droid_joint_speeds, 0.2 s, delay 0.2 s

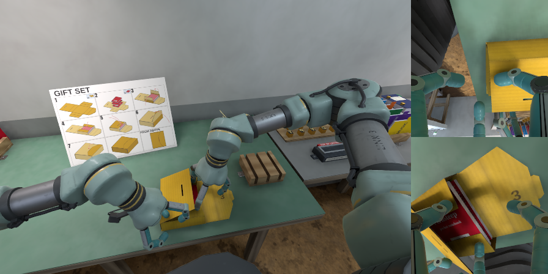R joints 99 48 -112 124 -117 72 40, 430 -173 47, 10 19 -98, -95 -27 -15, 93, tips 0 -55 147, 47 28 146, -48 27 146. L joints 77 22 -86 119 -121 83 84, 363 -52 61, -10 -42 -90, 97 18 -19, 48, tips 0 32 135, 28 -16 133, -28 -16 132. Torso joints 356. Base. Camera 104 -35 553, 72 -31 -62, -40 -92 0

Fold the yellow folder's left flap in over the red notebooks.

[0.13, 0.28, -0.03, 0.07, 0.11, 0.06, -0.28, 0.50, 0.000, 0.044, -0.005, -0.035, -0.022, -0.012, 0.036, -0.018, -0.008, -0.03, -0.02, -0.02, -0.01, -0.04, -0.01, 0.02, 0.65, 0.000, 0.000, 0.000, 0.000, 0.000, 0.000, 0.000, 0.000, 0.000, 0.000, 0.000, 0.000, 0.00]
